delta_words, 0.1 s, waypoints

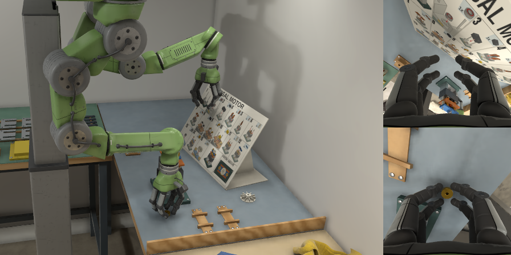R -24 880 1265, 0 100 0, -76 0 -65, 13, tips 18 -15 146, 18 14 147, -18 15 146, -18 -15 146. L 98 663 1687, 0 100 0, 90 0 -45, 30, tips 19 23 147, 18 -23 147, -18 -23 147, -18 23 147. Base. Camera 1703, 3 42 91, 100 -7 0

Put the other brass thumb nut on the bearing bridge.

R down 9 tipaway 0 open 1t500500500i500500500m500500500r500499500 L left 1 up 1 tipaway 0 close 1i500500500m500501500r500499500 B500500500
